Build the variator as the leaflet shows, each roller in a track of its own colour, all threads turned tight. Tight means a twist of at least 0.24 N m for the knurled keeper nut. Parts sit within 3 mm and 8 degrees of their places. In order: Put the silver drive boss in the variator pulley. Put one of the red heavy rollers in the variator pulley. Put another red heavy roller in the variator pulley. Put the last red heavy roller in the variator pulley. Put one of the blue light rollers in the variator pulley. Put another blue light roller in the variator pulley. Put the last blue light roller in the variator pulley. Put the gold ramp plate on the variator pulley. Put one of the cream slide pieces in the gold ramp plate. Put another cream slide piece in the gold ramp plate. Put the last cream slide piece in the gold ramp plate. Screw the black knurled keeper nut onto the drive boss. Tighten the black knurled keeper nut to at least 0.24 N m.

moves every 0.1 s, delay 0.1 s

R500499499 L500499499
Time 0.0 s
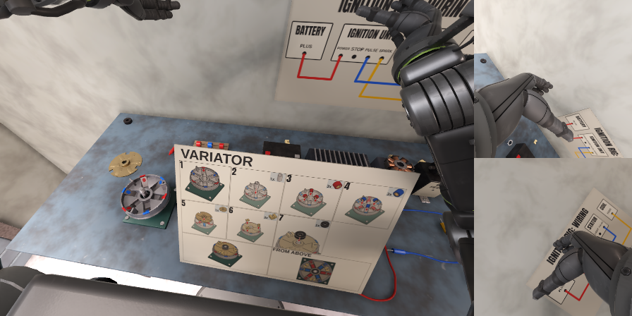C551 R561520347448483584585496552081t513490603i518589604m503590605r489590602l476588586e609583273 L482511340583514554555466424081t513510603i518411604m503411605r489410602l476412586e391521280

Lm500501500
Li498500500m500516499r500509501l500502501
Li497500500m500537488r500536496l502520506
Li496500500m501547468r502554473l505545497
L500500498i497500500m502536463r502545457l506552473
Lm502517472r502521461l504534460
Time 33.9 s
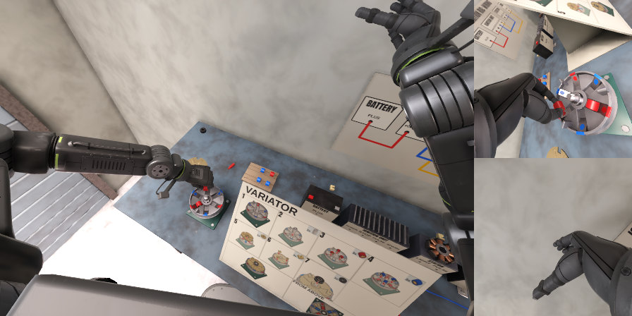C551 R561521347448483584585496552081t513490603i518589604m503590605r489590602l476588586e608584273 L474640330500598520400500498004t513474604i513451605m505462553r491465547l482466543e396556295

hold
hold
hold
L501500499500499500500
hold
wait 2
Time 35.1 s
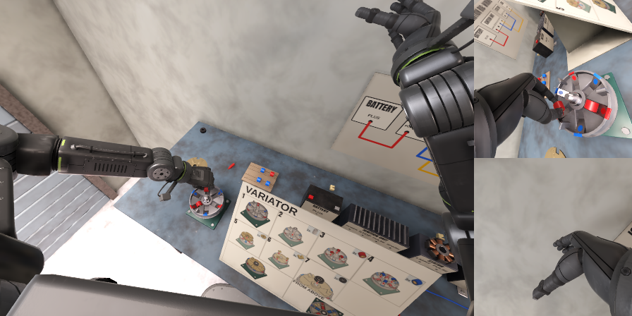C551 R561521347448483584585496552081t513490603i518589604m503590605r489590602l476588586e608584273 L475644330500598521400501496004t513474604i513451605m505462553r491465547l482465543e396558295

L500515499
L500511498
L501507498
hold
hold
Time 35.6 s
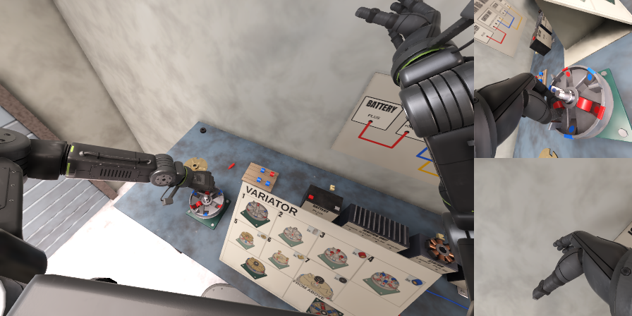C551 R561521347448483584585496552081t513490603i518589604m503590605r489590602l476588586e608584273 L475648330501598521400502496004t512473604i513451605m505462553r491465547l482465543e398561296

L500500499
hold
L500499499
hold
Lt501492498i502508498r500499500
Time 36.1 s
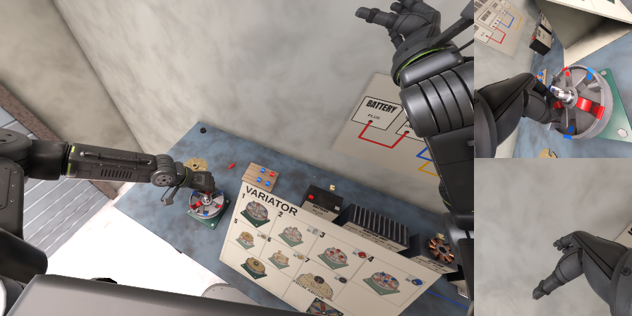C551 R561521347448483584585496552081t513490603i518589604m503590605r489590602l476588586e608584273 L475648330501598521400502495004t512473604i513451605m505462553r491465547l482465543e398561296

Lt500497499i500503499r500499500
L500498499t500501500i500499500r500501500
Lt500502500r500501500
Lt500502500i500498500
Lt500502500
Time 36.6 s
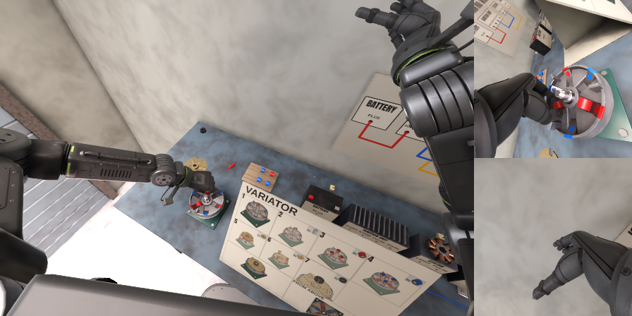C551 R561521347448483584585496552081t513490603i518589604m503590605r489590602l476588586e608584273 L475648330501598521400502495008t512476604i513449606m505462552r492465547l482465543e398561296

L501497498t500504500i499494500m500500501r500500501l500500501
L501487498i499494500m500500502r500502502l500501503
L504475499501501500500m500501506r500501505l501502505
L519470505502505499500m500502505r500501504
L536473512504509499500i500499500m500501506
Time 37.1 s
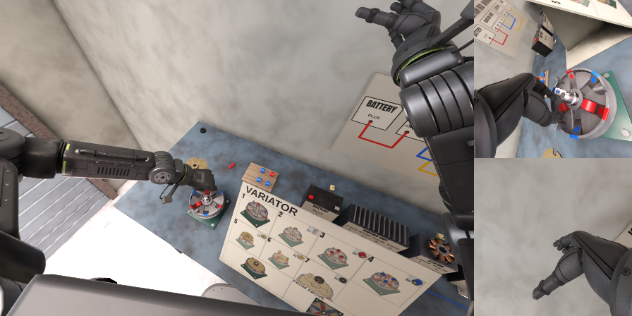C551 R561521347448483584585496552081t513490603i518589604m503590605r489590602l476588586e609584273 L476642330501598522400502497014t512479604i512442606m505463557r492466551l482467547e397558296

L554486518505514498500m500499503r500500502l500500501e541493534
L565499522506516498500m500499503l500500502
L570508524507517498500m500500502r500500502
L572512524508518498500m500500502r500500502
L572513523509518498500l500500501
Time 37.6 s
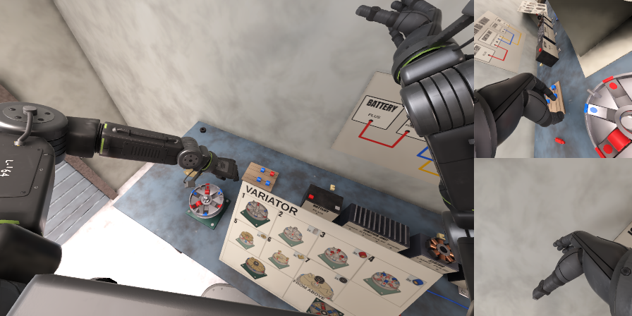C551 R561520347448483584585496552081t513490603i518589604m503590605r489590602l476588586e608584273 L497640338507596527401503515014t512480604i513442606m505464561r492467554l482468549e411557306

L573514523509518498500r500500501
L572515524509517498500e568540510
L569516524509516499500
L559518521508513499500
L546520517507510499500
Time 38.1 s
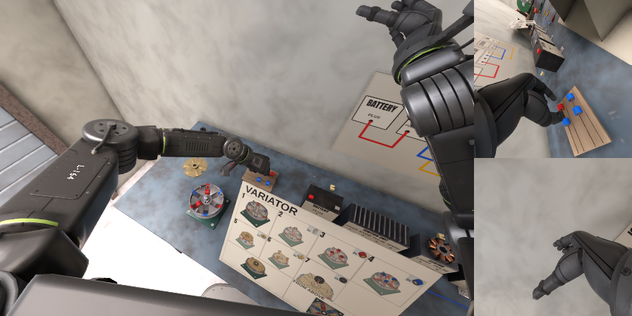C551 R561520347448483584585496552081t513490603i518589604m503590605r489590602l476588586e608584273 L525646349516592535408501539015t512480604i513442606m505463562r492467555l482468550e436572313

L529519512
L515516508503503499500
hold
hold
L499502500
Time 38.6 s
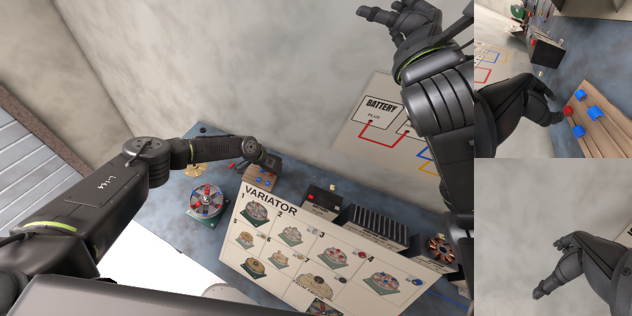C551 R560521347448483584585496552081t513490603i518589604m503590605r489590602l476588586e608584273 L535653354519590538411500546015t512480604i513442606m505463562r492467555l482468550e452582311

hold
L499500499500500500500
hold
hold
L500509503501500499500
L501517506502499499500
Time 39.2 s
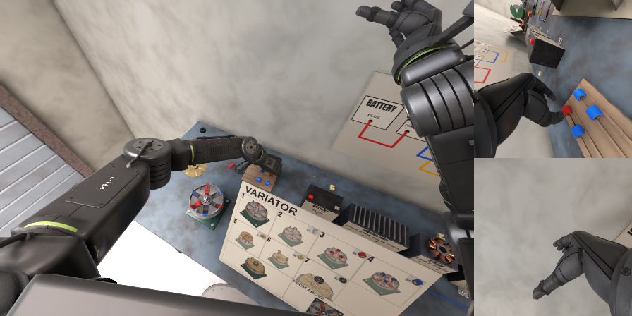C551 R561521347448483584585496552081t513490603i518589604m503590605r489590602l476588586e608584273 L535653354520590538411500545015t512480604i513442606m505463562r492467555l482468550e452583310

L501520507503499499500
L501517505
hold
hold
L499501499
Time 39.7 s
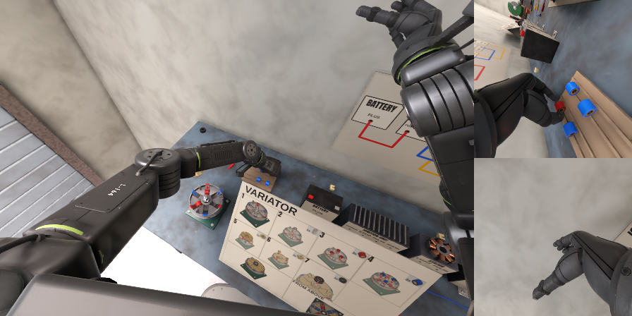C551 R560521347448483584585496552081t513490603i518589604m503590605r489590602l476588586e608584273 L536659357520589540411500545015t512480604i513442606m505463562r492467555l482468550e457587308

hold
hold
L499499499
Lt501498501i500504500
L499500499t500496501i500506500
L499501500i500506500
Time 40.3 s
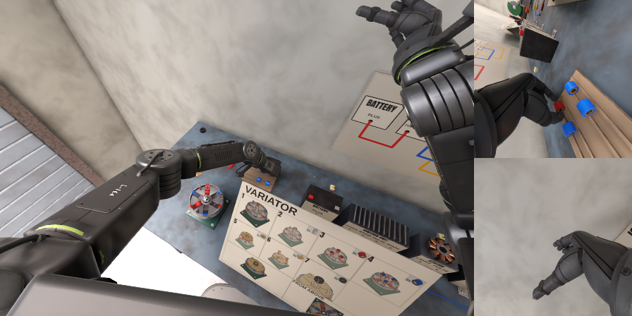C551 R561521347448483584585496552081t513490603i518589604m503590605r489590602l476588586e608584273 L536660357520589541411500545012t512478605i513444606m505463562r492467555l482468550e457587308

L500501500500499499500t500495500i500506500
Lt500494500i501506500
L499499499t500494500i501507500
L498496498t501497499i501504499
L497486498499499500500t501493497i501508497m500500499l500500499
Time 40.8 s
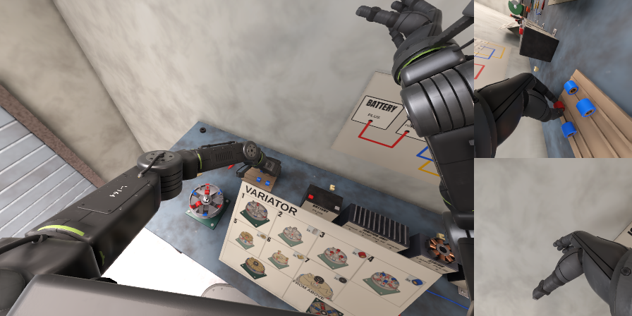C551 R561521347448483584585496552081t513490603i518589604m503590605r489590602l476588586e608584273 L536660357520589541410500544005t512474605i513450607m505463562r492467555l482468550e457588307

L494472496498497499500t502488496i502512495m500500497r500500498l501500498e480480512
L486456491495491497500t501486496i502512495e461465518
L475445485491484495500t501487496m500500497r500500497l501499498e447451520
L465441477487477493500m500500497l501500498e441437518
L460442473485473492500r500500498e448423514
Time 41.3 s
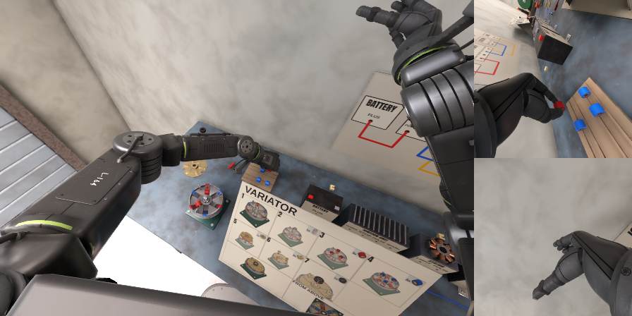C551 R560521347448483583585496552081t513490603i518589604m503590605r489590602l476588586e608584273 L530645354518591537405506530004t513473604i513451605m505463558r492467552l483467547e442573313

L463454472485474492500m500500497r500500498l500500498
L468468474485478493500e466452500
L473478477487481494500m500500498r500500498l500500498e460494491
L475483479489482496500m500500498r500500498l500500498e451521484
L469485478489478496500e447532477
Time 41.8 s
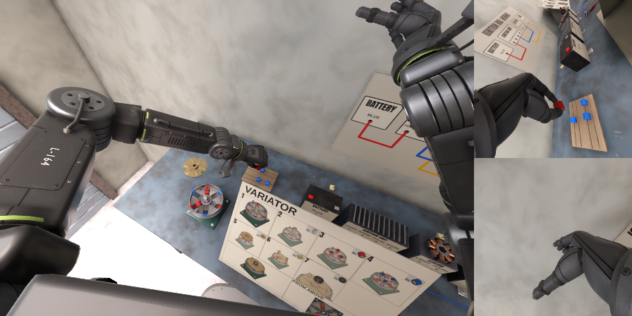C551 R560521347448483583585496552081t513490603i518589604m503590605r489590602l476588586e608584273 L518632345516595526402517498004t513473604i513451605m505463555r492467550l482467545e425558313

L462487475487473496500
L455492472485467496500m500499498r500499499l500499499
L452496471484464496500
L450501470484462497500
L450505469484462498500
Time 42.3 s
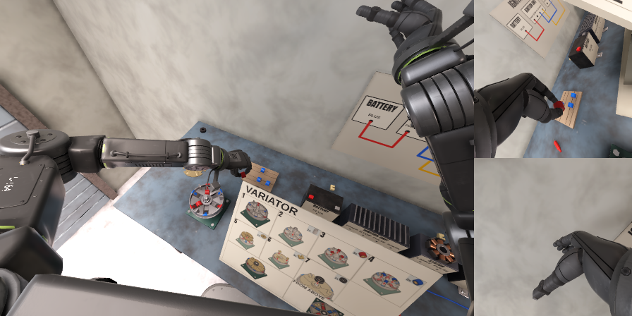C551 R561520347448483583585496552081t513490603i518589604m503590605r489590602l476588586e608584273 L502628334513598513413518455004t512473604i513451605m505462552r492466548l482466543e405571300

L451510469484462500500r499499499l500499500
L452515469484463501500
L457519471486467502500
L465523476488472502500
L476523482492481502500
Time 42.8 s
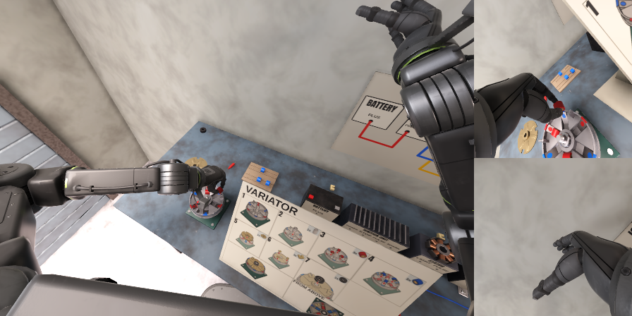C551 R561520347448483583585496552081t513490603i518589604m503590605r489590602l476588586e609584273 L484634322511599499444505417004t512473604i513451605m505462552r491465547l482465543e394577286

L487521489495489502500t502488496r500499499
L494514494
hold
L499503498
Le501497503
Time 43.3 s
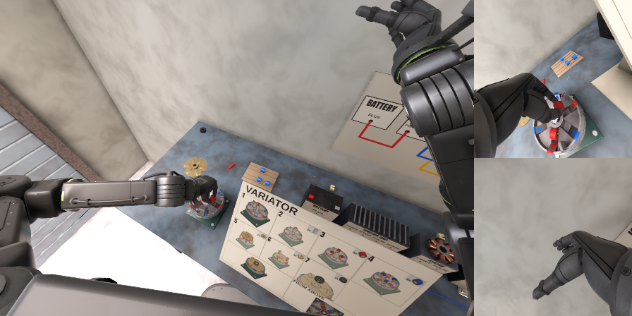C551 R561521347448483584585496552081t513490603i518589604m503590605r489590602l476588586e608584273 L481640320509599495453500412004t513473604i513451605m505462552r491464547l482465543e393579284

hold
hold
hold
L501507500501499499500
L502514500502497499500
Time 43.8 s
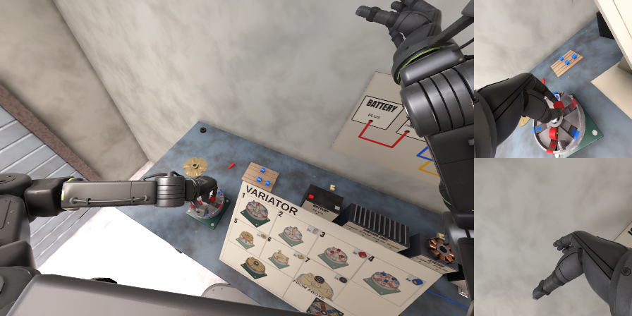C551 R561521347448483584585496552081t513490603i518589604m503590605r489590602l476588586e608584273 L481640320509599496453501412004t513473604i513451605m505462552r491464547l482465543e393578285

L502519500
L501518499
L500515499
L500511499
L500507499
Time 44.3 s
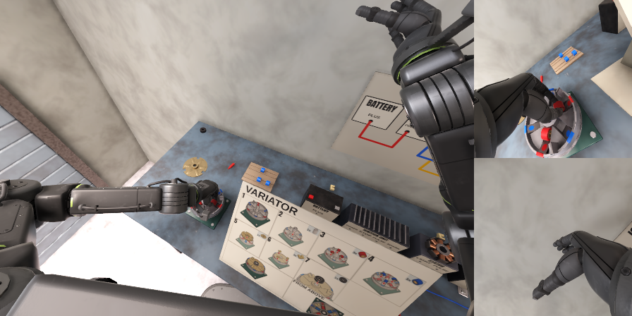C551 R561521347448483584585496552081t513490603i518589604m503590605r489590602l476588586e608584273 L481647320510599497455502411004t513473604i513451605m505462552r491464547l482465543e395582284

hold
hold
L500500499
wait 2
L500499499t501494498i501506498
L500498499t500501500i500501500
Li500499500
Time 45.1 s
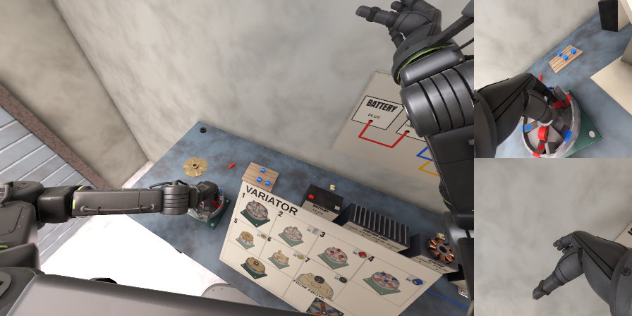C551 R561521347448483584585496552081t513490603i518589604m503590605r489590602l476588586e608584273 L481648320510599497455502411006t513474604i513450606m505462552r491464547l482465543e395583284

Lt500501500i500498500
Lt500501500i500498500
L500497499t500503500i499497500
L500487499t500505500i499494500m500501504r500500502l500500501
L502474500501502500500t500504500m500500504r500501503l500502505
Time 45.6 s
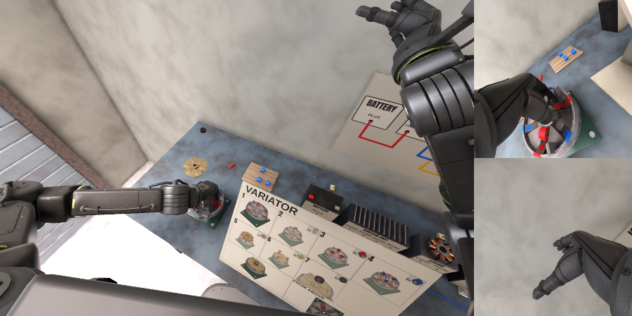C551 R561521347448483584585496552081t513490603i518589604m503590605r489590602l476588586e608584273 L481647320510599497455502411011t513478604i513446606m506462553r491464547l482465543e395582284

L509462504503509499500t500502500m500501504r500502506l500501504
L517457509507519499500m500502504r500501503l500501502
L525462514511528499500m500501504l501501502
L530471518513534499500m500500502r500500502l501501502e510480522
L533481519515537500500m500500502e515481526
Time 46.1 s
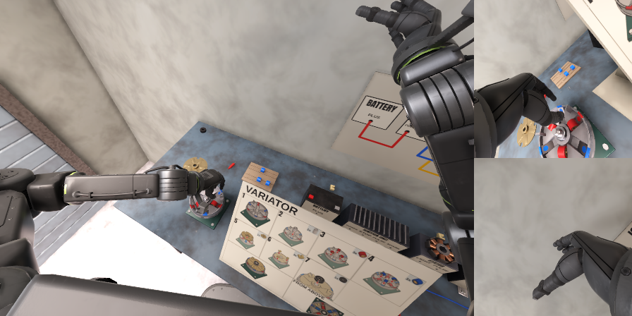C551 R561521347448483584585496552081t513490603i518589604m503590605r489590602l476588586e608584273 L488633324511599504434510426014t512480604i512442606m506464559r491466552l482467548e395576288

L534487520515538500500m500500502
L534492520516538502500r500500502l500500501
L535495520516538503500m500500502
L535500520516537504500l500500501
L535506519516537505500r500500501
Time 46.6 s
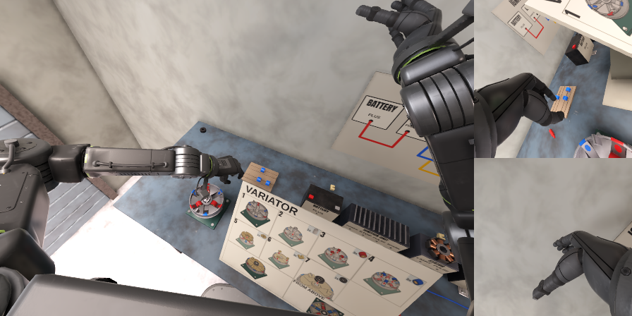C551 R561520347448483584585496552081t513490603i518589604m503590605r489590602l476588586e608584273 L501630333514597518406518472014t512480604i512442606m506464562r491466555l482468550e405567301

L534515519516536505500e558453541
L534522518516535506500e583438543
L531532521517533508500e611435538
L529539525519531509500e614458526
Re500500501 L524542524517528509500e591490512
